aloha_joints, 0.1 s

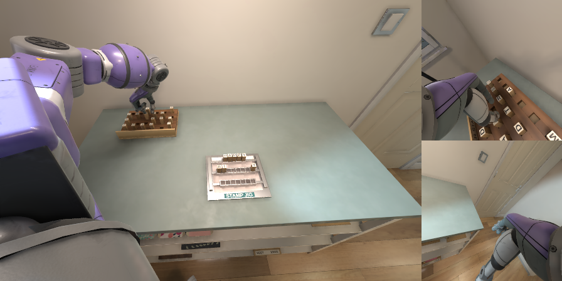R joints 19 121 17 131 86 -52 60, 440 -261 317, 0 0 -100, 100 0 0, 96, tips 15 -12 123, 21 106 124, 4 106 125, -13 107 122. L joints 104 80 -102 67 67 -83 126, 352 674 77, 8 -2 -100, 66 -75 7, 10, tips 15 -29 124, 15 -65 126, 7 -43 74, -10 -40 66. Torso joints 425. Base. Head 46 47. Camera 143 57 526, 47 49 -74, 72 -69 0
[1.823, 1.401, -1.779, 1.172, 1.176, -1.449, 2.199, 0.10, 0.015, -0.029, 0.124, 0.015, -0.065, 0.126, 0.007, -0.043, 0.074, -0.010, -0.040, 0.066, 0.324, 2.109, 0.296, 2.294, 1.497, -0.909, 1.039, 1.00, 0.015, -0.012, 0.123, 0.021, 0.106, 0.124, 0.004, 0.106, 0.125, -0.013, 0.107, 0.122, 0.425, 0.000, 0.000, 0.000, 0.804, 0.828]

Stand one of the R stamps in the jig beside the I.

[1.790, 1.259, -1.802, 0.876, 1.240, -1.474, 2.136, 0.10, 0.015, -0.029, 0.124, 0.015, -0.064, 0.126, 0.007, -0.044, 0.073, -0.010, -0.040, 0.065, 0.327, 2.108, 0.296, 2.294, 1.501, -0.911, 1.037, 1.00, 0.015, -0.012, 0.123, 0.021, 0.106, 0.124, 0.004, 0.106, 0.125, -0.013, 0.107, 0.122, 0.425, 0.000, 0.000, 0.000, 0.802, 0.828]
